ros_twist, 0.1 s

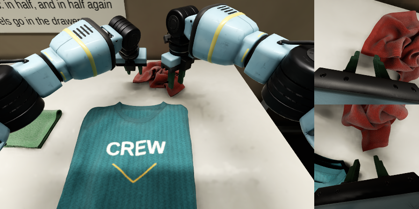R 668 -70 875, -1 0 -100, 61 -79 -1, 38. L 753 94 870, 45 0 -89, 0 -100 -1, 38. Base. Head 0 46. Camera 223 0 1217, 70 0 -72, 0 -100 0

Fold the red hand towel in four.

right_twist: {linear: {x: 0.035, y: 0.017, z: -0.044}, angular: {x: 0.00, y: 0.00, z: 0.15}}
right_gripper: {position: 0.038}
left_twist: {linear: {x: 0.032, y: 0.006, z: -0.032}, angular: {x: 0.00, y: 0.00, z: 0.00}}
left_gripper: {position: 0.038}
cmd_vel: {linear: {x: 0.000, y: 0.000}, angular: {z: 0.00}}
head: {pan: 0.00, tilt: 0.00}
